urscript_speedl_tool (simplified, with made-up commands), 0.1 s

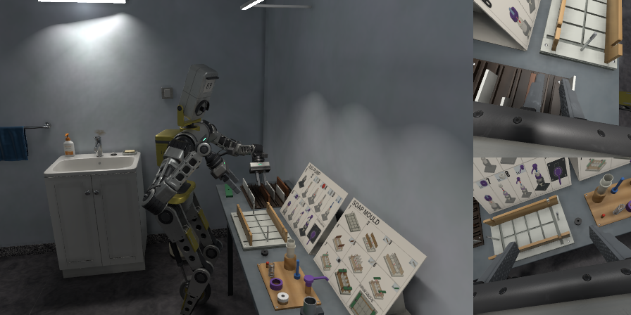R -2 541 1378, 64 77 4, 6 0 -100, 110. L 137 699 1796, 12 75 -65, -98 0 -18, 24. Base. Camera 1620, 0 29 96, 100 0 0

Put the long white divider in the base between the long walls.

right: speedl(in_tool([0.000, 0.000, 0.000, 0.00, 0.00, 0.00]), a=5)
right: rq_move(0)
left: speedl(in_tool([-0.150, -0.116, -0.126, 0.00, 0.00, 0.00]), a=5)
left: rq_move(198)
set_base([0.000, 0.000, 0.00])
